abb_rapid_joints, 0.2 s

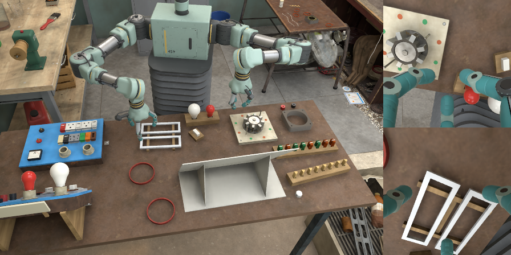R joints 89 31 -90 101 -124 108 31, 491 -121 901, -2 2 -100, -100 -8 2, 96, tips 0 -56 146, 49 28 146, -48 28 147. L joints 103 61 -87 123 -119 124 -13, 387 293 1005, -3 0 -100, 83 -55 -2, 36, tips 0 26 147, 23 -13 147, -23 -13 147. Torso joints 322. Base. Camera 1386 199 1903, -68 -7 -73, -11 99 1
T_ROB_R: MoveAbsJ [89.2,30.9,-90.2,100.9,-123.6,107.5,31.1], vmax, fine, tool0;
T_ROB_R: g_MoveTo 96.1;
T_ROB_R: Set_thumb [0.0,-56.1,146.4];
T_ROB_R: Set_index [48.7,28.3,146.2];
T_ROB_R: Set_middle [-48.4,27.8,146.8];
T_ROB_L: MoveAbsJ [103.3,61.0,-87.1,122.8,-118.6,123.5,-13.3], vmax, fine, tool0;
T_ROB_L: g_MoveTo 36.3;
T_ROB_L: Set_thumb [0.0,26.3,146.8];
T_ROB_L: Set_index [22.7,-12.9,146.9];
T_ROB_L: Set_middle [-22.5,-12.9,147.1];
Set_torso [322.3];
Set_base [0.0,0.0,0.0];

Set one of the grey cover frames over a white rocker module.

T_ROB_R: MoveAbsJ [88.1,21.4,-91.0,99.2,-125.5,107.2,34.8], vmax, fine, tool0;
T_ROB_R: g_MoveTo 96.5;
T_ROB_R: Set_thumb [0.0,-55.9,146.4];
T_ROB_R: Set_index [48.6,28.4,146.1];
T_ROB_R: Set_middle [-48.8,27.9,146.8];
T_ROB_L: g_MoveTo 36.0;
T_ROB_L: Set_thumb [0.0,26.8,147.2];
T_ROB_L: Set_index [23.3,-12.9,147.2];
T_ROB_L: Set_middle [-22.5,-12.7,147.1];
Set_base [0.0,-0.1,0.0];
